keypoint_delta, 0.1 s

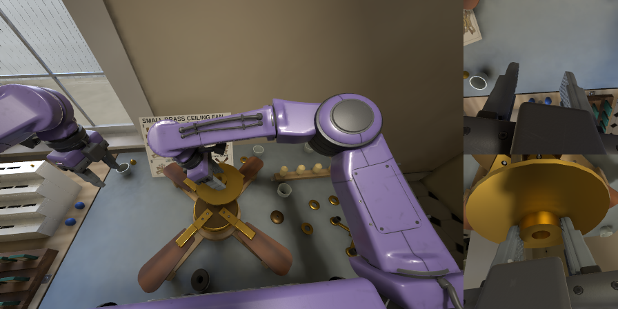R -39 416 269, 48 87 7, -14 0 99, 47. L -359 365 253, 0 100 0, -17 0 -99, 52. Base. Camera 675, 0 75 67, 100 0 0

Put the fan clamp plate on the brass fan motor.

R477508481497500505505500485 L501500500 B500500500
